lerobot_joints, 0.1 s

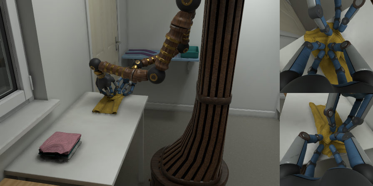R joints 92 33 -125 98 82 -41 56, 528 -39 836, 26 82 -52, 68 -54 -50, 38, tips 0 -29 179, 29 0 178, 0 29 179, -26 0 178. L joints -7 16 -4 84 29 -105 31, 589 20 842, -21 -41 -88, -94 -17 31, 21, tips 0 21 179, 20 0 178, 1 -20 178, -19 0 178. Torso joints 509. Base. Camera 82 1592 1521, 17 -91 -38, -98 -18 -1
{"right_j1.pos": 92.2, "right_j2.pos": 33.2, "right_j3.pos": -125.4, "right_j4.pos": 98.3, "right_j5.pos": 82.3, "right_j6.pos": -41.5, "right_j7.pos": 55.7, "right_grip.pos": 20, "right_thumb_x.pos": 0.0, "right_thumb_y.pos": -28.7, "right_thumb_z.pos": 178.9, "right_index_x.pos": 28.6, "right_index_y.pos": -0.1, "right_index_z.pos": 178.4, "right_middle_x.pos": -0.4, "right_middle_y.pos": 29.2, "right_middle_z.pos": 179.0, "right_ring_x.pos": -25.6, "right_ring_y.pos": -0.3, "right_ring_z.pos": 177.8, "left_j1.pos": -7.1, "left_j2.pos": 15.8, "left_j3.pos": -4.1, "left_j4.pos": 83.6, "left_j5.pos": 28.9, "left_j6.pos": -105.4, "left_j7.pos": 31.3, "left_grip.pos": 11, "left_thumb_x.pos": 0.0, "left_thumb_y.pos": 20.8, "left_thumb_z.pos": 178.6, "left_index_x.pos": 19.6, "left_index_y.pos": -0.2, "left_index_z.pos": 177.8, "left_middle_x.pos": 0.6, "left_middle_y.pos": -19.6, "left_middle_z.pos": 177.8, "left_ring_x.pos": -19.4, "left_ring_y.pos": 0.2, "left_ring_z.pos": 178.1, "t1.pos": 509.5, "forward.pos": 0.0, "left.pos": 0.0, "turn_left.pos": 0.0}

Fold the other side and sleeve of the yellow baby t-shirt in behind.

{"right_j1.pos": 92.5, "right_j2.pos": 33.0, "right_j3.pos": -125.8, "right_j4.pos": 97.8, "right_j5.pos": 82.8, "right_j6.pos": -41.2, "right_j7.pos": 54.5, "right_grip.pos": 19, "right_thumb_x.pos": 0.0, "right_thumb_y.pos": -29.4, "right_thumb_z.pos": 178.7, "right_index_x.pos": 28.2, "right_index_y.pos": -0.1, "right_index_z.pos": 178.6, "right_middle_x.pos": 0.3, "right_middle_y.pos": 29.5, "right_middle_z.pos": 178.9, "right_ring_x.pos": -44.6, "right_ring_y.pos": 4.7, "right_ring_z.pos": 182.8, "left_j1.pos": -6.6, "left_j2.pos": 11.9, "left_j3.pos": -3.5, "left_j4.pos": 88.7, "left_j5.pos": 30.5, "left_j6.pos": -101.1, "left_j7.pos": 28.0, "left_grip.pos": 17, "left_thumb_x.pos": 0.0, "left_thumb_y.pos": 26.8, "left_thumb_z.pos": 179.2, "left_index_x.pos": 26.3, "left_index_y.pos": 0.2, "left_index_z.pos": 179.3, "left_middle_x.pos": -0.4, "left_middle_y.pos": -26.6, "left_middle_z.pos": 178.8, "left_ring_x.pos": -26.4, "left_ring_y.pos": 0.2, "left_ring_z.pos": 179.1, "t1.pos": 509.1, "forward.pos": 0.0, "left.pos": -0.2, "turn_left.pos": 0.0}
